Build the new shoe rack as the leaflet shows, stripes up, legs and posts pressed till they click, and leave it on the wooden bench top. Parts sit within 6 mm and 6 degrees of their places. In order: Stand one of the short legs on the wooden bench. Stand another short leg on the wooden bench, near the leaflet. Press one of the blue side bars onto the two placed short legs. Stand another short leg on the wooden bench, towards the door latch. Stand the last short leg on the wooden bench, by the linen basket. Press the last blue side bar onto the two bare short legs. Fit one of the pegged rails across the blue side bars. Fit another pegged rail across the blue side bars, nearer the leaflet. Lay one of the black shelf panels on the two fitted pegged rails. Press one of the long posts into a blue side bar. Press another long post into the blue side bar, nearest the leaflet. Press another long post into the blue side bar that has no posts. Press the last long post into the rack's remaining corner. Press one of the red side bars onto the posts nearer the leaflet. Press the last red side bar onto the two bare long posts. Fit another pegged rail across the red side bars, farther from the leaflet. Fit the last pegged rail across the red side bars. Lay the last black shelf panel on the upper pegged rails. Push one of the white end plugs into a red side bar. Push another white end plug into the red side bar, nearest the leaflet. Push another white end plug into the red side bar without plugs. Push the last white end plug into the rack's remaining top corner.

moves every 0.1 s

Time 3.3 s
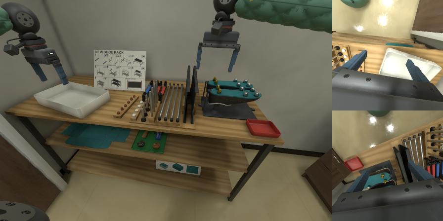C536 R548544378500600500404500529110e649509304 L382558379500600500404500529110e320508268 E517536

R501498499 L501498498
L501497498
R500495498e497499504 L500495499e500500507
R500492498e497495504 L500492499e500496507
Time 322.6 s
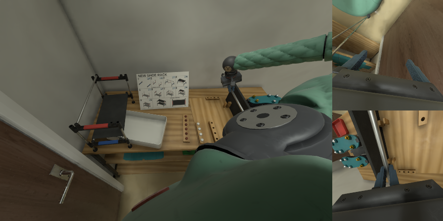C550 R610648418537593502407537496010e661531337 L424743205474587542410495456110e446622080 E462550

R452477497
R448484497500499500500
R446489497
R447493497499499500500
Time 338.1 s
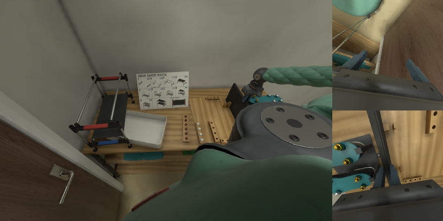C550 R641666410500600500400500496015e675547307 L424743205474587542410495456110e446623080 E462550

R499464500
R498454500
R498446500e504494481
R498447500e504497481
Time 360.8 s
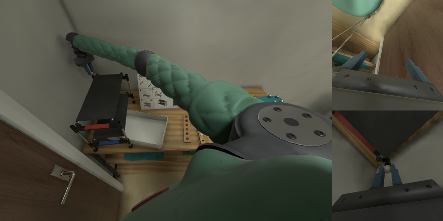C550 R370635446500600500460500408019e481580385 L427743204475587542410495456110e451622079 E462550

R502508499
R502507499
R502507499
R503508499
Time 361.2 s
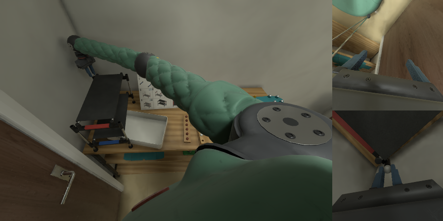C550 R369638446500600500460500408019e480581385 L427743205475587542410495456110e451622079 E462550

R503511499
R502513500
R502511500
hold
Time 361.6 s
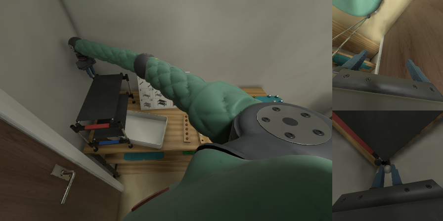C550 R369640447500600500460500408019e479582385 L426743205475587542410495456110e450622080 E462550

hold
R502505499
R502503499e496497498
R502500499
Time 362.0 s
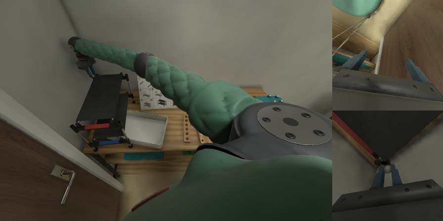C550 R369640447500600500460500408019e479581385 L426743205475587542410495456110e450622080 E462550

R503499499500500500512
R502498498
hold
R502496499
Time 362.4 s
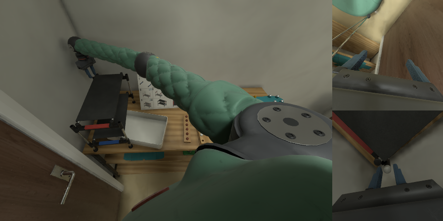C550 R370640446500600500460500408031e481581385 L427743204475587542410495456110e451622079 E462550

hold
hold
hold
hold
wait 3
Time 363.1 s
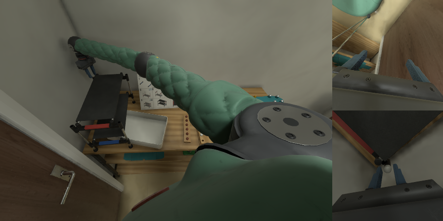C550 R370640446500600500460500408031e481581385 L427743204475587542410495456110e451622079 E462550

R502498498
hold
hold
hold
R502488500
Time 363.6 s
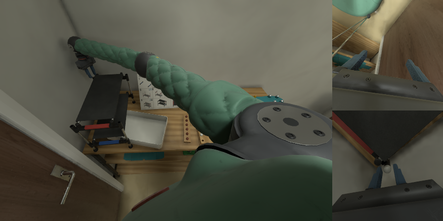C550 R369640446500600500460500408031e481581385 L427743204475587542410495456110e451622079 E462550

R502477500
R502463500
R502455499500500500503
R504456498
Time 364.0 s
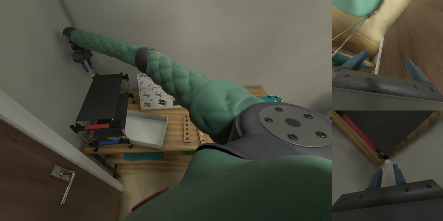C550 R370625446500600500460500408031e482575387 L427743204475587542410495456110e451622079 E462550

R508465496
R519476492
R532486488500501500500e537505516
R543498484e548512519
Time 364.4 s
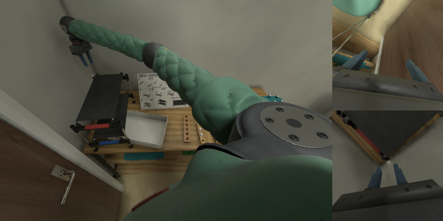C550 R377614443500600501459501409034e493574393 L427743205475587542410495456110e451622079 E462550

R550505481
R551510480
R550513479
R548515479
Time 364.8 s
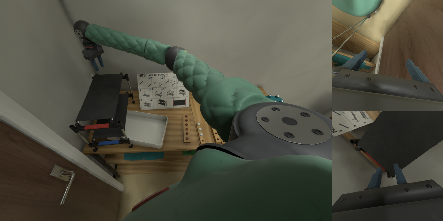C550 R398618434500600501459501409034e518582399 L426743204475587542410495456110e450622079 E462550

R548515480499501500500e548515505
R550515480e550513503
R549515480e548512501
R550515479
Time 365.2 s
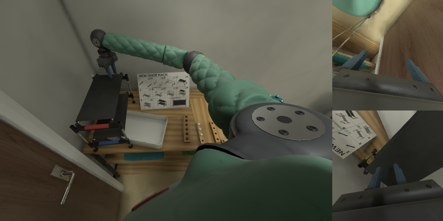C550 R418625426500600501458501409034e541588401 L426743204475587542410495456110e450622079 E462550

R549515479
R548515480499501499500
R549516480
R548515480
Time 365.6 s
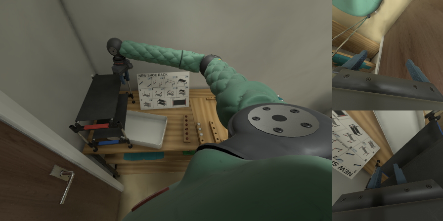C550 R439632417500600500458500409034e563592399 L426743205475587542410495456110e449622079 E462550

R548514479e548501491
R547514479500501500500e547497490
R548514480
R548514480
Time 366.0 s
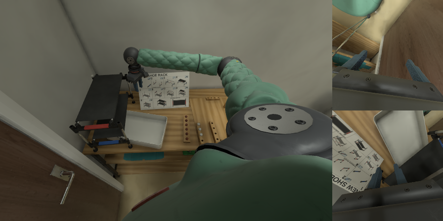C550 R460639409500600501457501410034e585591394 L426743205475587542410495456110e449622079 E462550

R547514480
R546514479
R547513479
R547513480500501500500
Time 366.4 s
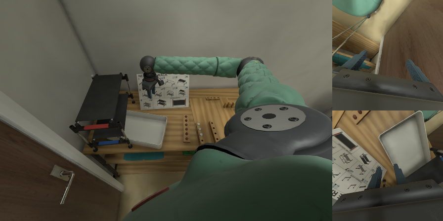C550 R481646400500600501457501410034e605588387 L425743205475587542410495456110e448622080 E462550

R547514479
R546513479
R546513480
R547513480
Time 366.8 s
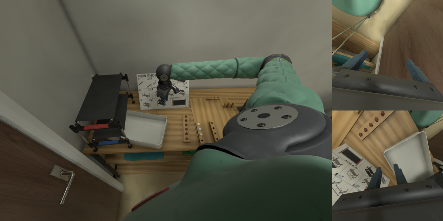C550 R501652392500600501456501410034e624579377 L425743205475587542410495456110e448622080 E462550

R548514479499501500500
R547513479
R547513479
R547514479
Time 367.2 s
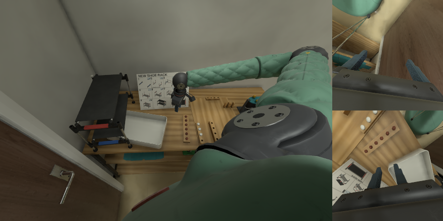C550 R522659383500600500455500411034e640565366 L425743205475587542410495456110e447623080 E462550

R547514479
R546514479500501500500
R546515480
R545520480e515471480
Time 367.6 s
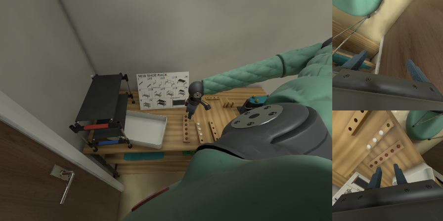C550 R542666375500600500454500411034e650550356 L425743205475587542410495456110e447623080 E462550

R543524482e513478482
R538531484
R532536486
R524541489
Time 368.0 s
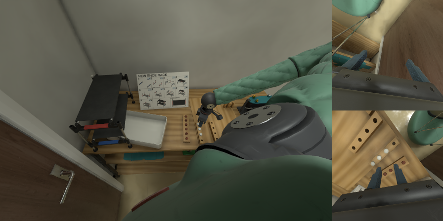C550 R559680368499600500454500411034e653544352 L425743206475587542410495456110e447623081 E462550

R515540493
R507533496500501499500
R502520498
R500509499
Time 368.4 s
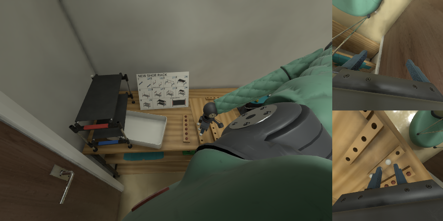C550 R564695366500600500454500411034e651550355 L425743205475587542410495456110e447623080 E462550

hold
hold
R499498499
hold
